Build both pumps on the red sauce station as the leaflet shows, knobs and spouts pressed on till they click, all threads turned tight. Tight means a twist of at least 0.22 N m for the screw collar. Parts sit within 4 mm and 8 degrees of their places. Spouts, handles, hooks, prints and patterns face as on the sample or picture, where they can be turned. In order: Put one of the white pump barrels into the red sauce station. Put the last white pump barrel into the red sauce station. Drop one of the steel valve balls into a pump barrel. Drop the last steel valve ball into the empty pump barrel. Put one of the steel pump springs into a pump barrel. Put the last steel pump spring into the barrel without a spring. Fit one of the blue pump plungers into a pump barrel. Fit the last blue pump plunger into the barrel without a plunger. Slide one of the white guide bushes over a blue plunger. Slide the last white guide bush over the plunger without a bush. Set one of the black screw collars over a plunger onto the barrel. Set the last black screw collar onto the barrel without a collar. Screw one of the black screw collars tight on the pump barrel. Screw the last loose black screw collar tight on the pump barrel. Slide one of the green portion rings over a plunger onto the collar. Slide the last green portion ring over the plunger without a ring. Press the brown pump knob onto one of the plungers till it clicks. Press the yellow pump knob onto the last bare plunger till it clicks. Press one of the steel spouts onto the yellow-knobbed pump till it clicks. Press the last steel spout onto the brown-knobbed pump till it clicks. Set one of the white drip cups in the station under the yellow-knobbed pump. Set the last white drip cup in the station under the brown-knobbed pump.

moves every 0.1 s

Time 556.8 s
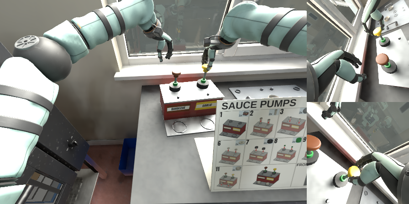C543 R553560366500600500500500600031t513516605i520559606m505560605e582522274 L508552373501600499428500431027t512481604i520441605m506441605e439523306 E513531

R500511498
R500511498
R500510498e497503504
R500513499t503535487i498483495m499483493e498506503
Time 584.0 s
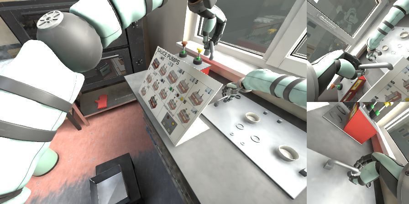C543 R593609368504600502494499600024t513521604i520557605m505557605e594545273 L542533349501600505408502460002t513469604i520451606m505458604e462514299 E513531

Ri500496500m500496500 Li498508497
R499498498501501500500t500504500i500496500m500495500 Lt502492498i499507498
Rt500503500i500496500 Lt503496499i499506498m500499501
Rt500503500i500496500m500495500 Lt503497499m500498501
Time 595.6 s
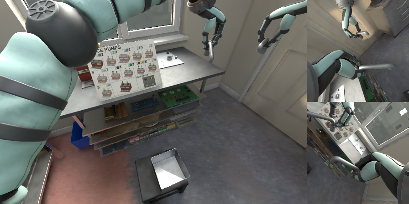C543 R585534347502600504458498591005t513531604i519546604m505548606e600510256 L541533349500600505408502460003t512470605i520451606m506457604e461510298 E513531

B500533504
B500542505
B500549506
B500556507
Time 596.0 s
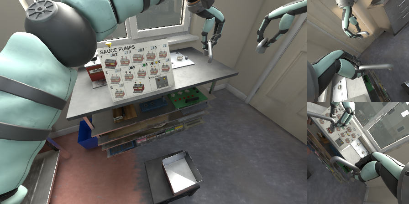C543 R585533347503600503457498590005t513531604i519546604m505548606e601510256 L541533349501600505408502460003t512470605i520451606m506457604e461510298 E513531

B500561508
Rt502506498 B500564508
B500566508
B500567509
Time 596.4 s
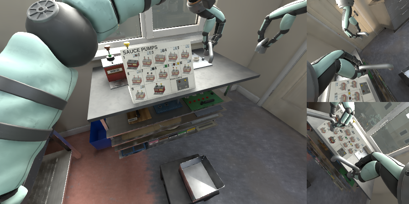C543 R586533347503600503457498590004t513531604i519546605m505548606e605510254 L541533349501600505408502460003t512470605i520451606m506457604e466510297 E513531

B499566509
B499564508
B500560507
B500554507
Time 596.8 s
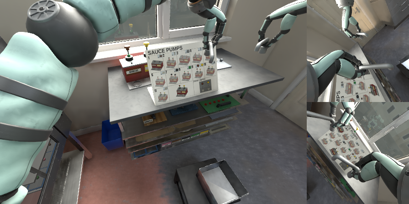C543 R586533347503600503458498591004t514531604i519547605m505548606e605510254 L542533349501600505408503460003t512470605i520451606m506457604e466510297 E513531

Rt500505498 B500547506
B500540505
B500531504
B500521503
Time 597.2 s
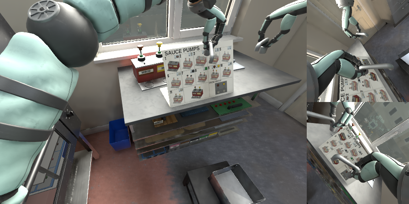C543 R586533347503600503458498591004t514531603i519547605m505548606e603510255 L542533349501600504408503460003t512470605i520451606m506457604e463510297 E513531

B500511501
B503504500
B509504499
B519508499
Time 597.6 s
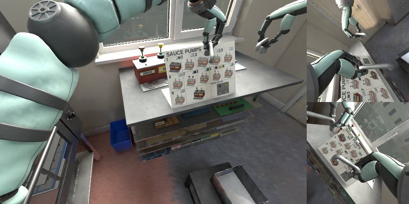C543 R586533348503600504458497591004t513531603i519547605m505548606e601511256 L542533349500600505408502460003t512470605i520451606m506457604e462511299 E513531

B528513498
B537518497
B544522497
Rt499505499i500497499 B550524497
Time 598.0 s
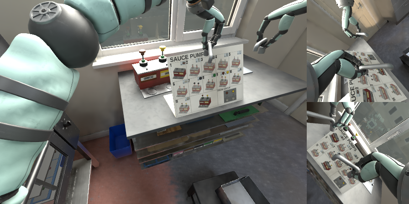C543 R586533348503600503458498591004t513531603i519547605m505548606e601511257 L541533350501600505408502460003t512470605i520451606m506457604e462511299 E513531

B554525497
B556526496
B557527496
B555526496
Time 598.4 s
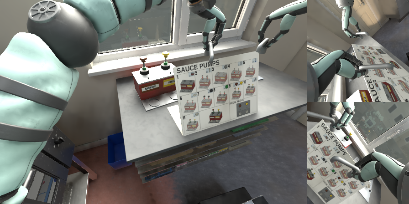C543 R586533347503600503458498591004t513531604i520546604m505548606e602510252 L541533349500600505408502460003t512470605i520451606m506457604e462511294 E513531

B552525497
B547522497
B540519497
B532516498
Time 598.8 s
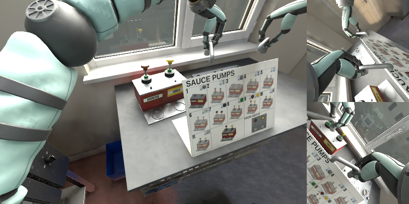C543 R586533347503600503458498591004t513531604i520546604m505548606e602510252 L541533348501600504408502460003t512470605i520451606m506457604e462510294 E513531

B524511499
B514506499
hold
hold
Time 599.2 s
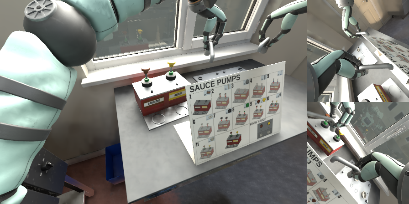C543 R586533346503600503457498590004t513531604i520546604m505548606e602510254 L541533348501600504408502460003t512470605i520451606m506457604e462510297 E513531

hold
hold
hold
hold
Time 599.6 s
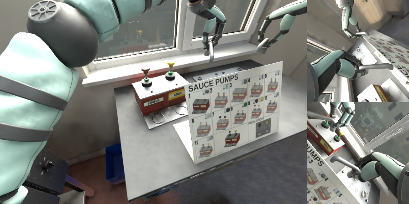C543 R586533347503600503457498590004t513531604i520546604m505548606e601510256 L541533349501600505408502460003t512470605i520451606m506457604e462511298 E513531

hold
hold
L492503504499497500500
R498498498 L485510513498493500500
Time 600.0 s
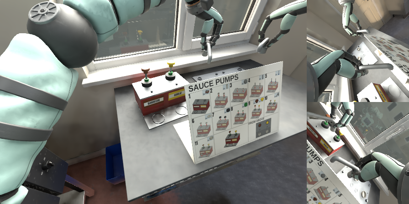C543 R586533347503600504458498591004t513531604i520546604m505548606e601510256 L540535351500600503410502457003t512470605i520451606m506457604e461511299 E513531

L481515519497490499500
Rt500506498i499497499 L479517522496489499500
L478518522496487499500
L480519520496486499500
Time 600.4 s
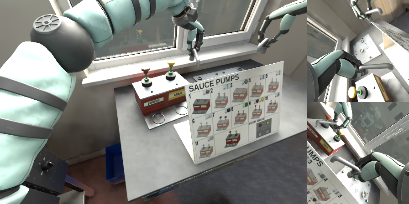C543 R586533347503600503457498590004t513531604i520546605m505548606e601510255 L532542359502600498417500444003t512470605i520451606m506457604e457515301 E513531

L482519517496486500500
L485518514496488500500
L487521512497489499500
L488525511497490499500
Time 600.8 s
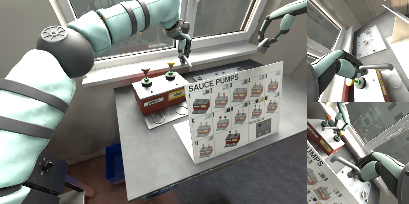C543 R586533347503600504458498591004t513531604i520546605m505548606e601510255 L526553367504600492431497428003t512470605i520451606m506457604e455519304 E513531

L488532511496490500500e500513504
L489538509496489500500e498515504
L493534505497490499500e498515505
L496523501498493499500
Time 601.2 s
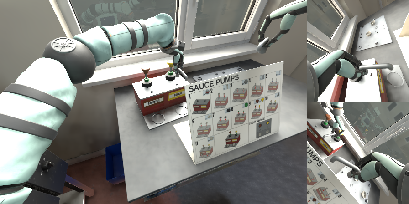C543 R586533347503600503458498591004t513531604i520546605m505548606e601510255 L522568371506599487442493419003t512470605i520451606m506457604e453524305 E513531

L497513498499496500500
hold
hold
hold
hold
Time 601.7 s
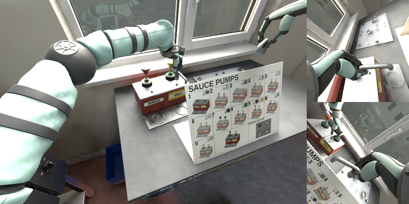C543 R586534347503600503457498590004t513531604i520546605m505548606e601511255 L522571371506599487444492417003t512470605i520451606m506457604e453525306 E513531

L500505499500499500500
L500512499
L500511499
L499508499
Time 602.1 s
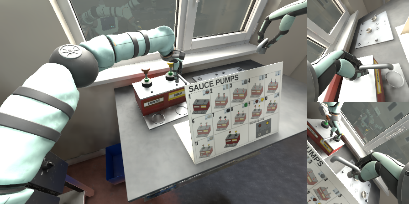C543 R586533347503600503458498591004t513531604i520546605m505548606e601511255 L523575372506599486445492417003t512470605i520451606m506457604e453527307 E513531

L498506498
L498504498501499500500
L498503499
L498502499502500500500
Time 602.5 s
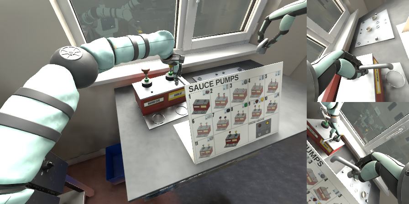C543 R586533347503600503458498591004t513531604i520546605m505548606e601511255 L522578372506599488446493416004t512470605i520451606m506456605e452528307 E513531

L499503499502501501500
L499504499502500501500
L498506498
L498508498
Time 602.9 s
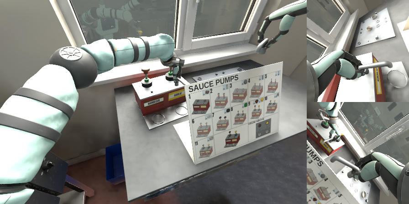C543 R586533347503600504458498591004t513531604i520546605m505548606e601511256 L522580372505599490446495416003t512470605i520452606m506457604e452528307 E513531

L499512498
L499514498
L498514498t501495498i499504499m500500501
L498513498t501491497i499505499m500501501
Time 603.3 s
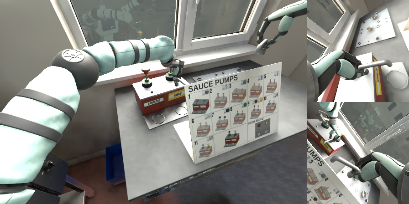C543 R586534348503600504457498590004t513531604i520546605m505548606e601511257 L523581373506599491446496416003t512470605i520452605m505457603e452530308 E513531

L498506498t501488496i499506498m499502500
L498499498t502487496i499506498
L498497498
Lm500501500
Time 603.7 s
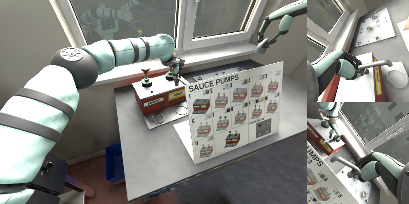C543 R586534348503600503458498591004t513531604i520546605m505548606e601511256 L523580372505599490446494416001t512469604i521452605m505459603e452529307 E513531

Lt502490497
Lt502493498i498505499m500499501
Lt502497499i499504499m501498501
hold
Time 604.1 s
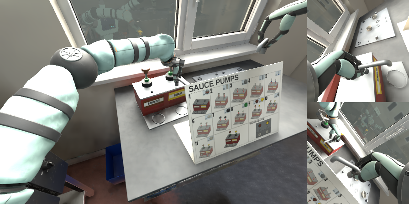C543 R586533347503600504458498591004t513531604i520546605m505548606e601511255 L522580372505599490446494416001t512469604i521451606m505458604e452529307 E513531

L498497498
Lm500499501
Rt501506498i499496498 L499497498t502498500m500499501
Li499504499
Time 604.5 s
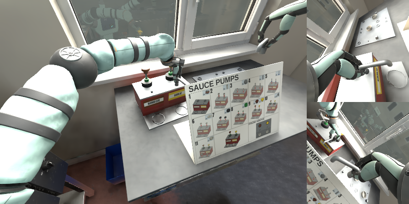C543 R586533347503600503458498591004t513531604i520546604m505548606e601510255 L522580372505599490446494416002t512469604i521451606m506457605e452528307 E513531

hold
Lm500499500
hold
R498499498500499500500 Lt501499499i499503499
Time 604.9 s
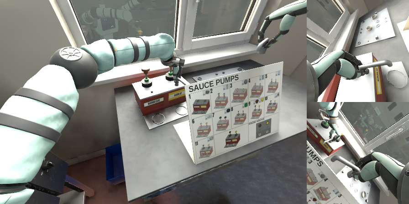C543 R586533347503600503457498590004t513531604i520546604m505548606e601510255 L522580372505599490446494416003t512469605i521451606m506456605e452528307 E513531

R492500497500496500500 L499498498500501500500t500499500i500501500
R484501495500493501500 Lt500501500i500499500
R476502494500489502500 L498498498t500501500i500498500m500499500
R471503493500485503500e499513509 L498496498t500502500i500498500m500498500
